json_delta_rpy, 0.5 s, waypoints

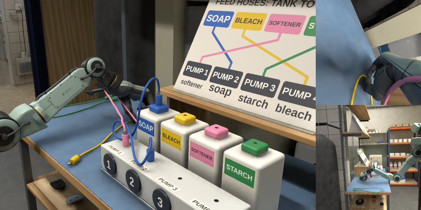R 498 564 4, 47 -17 -87, 44 90 6, 0, tips 22 47 130, 25 64 131, 8 52 89, -14 49 80. Base. Camera 904 -453 443, -31 89 -32, 94 33 0

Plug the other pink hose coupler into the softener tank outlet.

{"arm": {"position": {"x": -1.0, "y": -0.7, "z": -5.1}, "rotation": {"roll": -1.4, "pitch": 0.0, "yaw": -0.6}, "thumb": {"thumb_x": 3.9, "thumb_y": 23.4, "thumb_z": -15.3}, "index": {"index_x": 4.9, "index_y": -22.1, "index_z": -15.2}, "middle": {"middle_x": 0.5, "middle_y": 0.0, "middle_z": -5.3}, "ring": {"ring_x": 0.0, "ring_y": 0.0, "ring_z": -4.7}}}
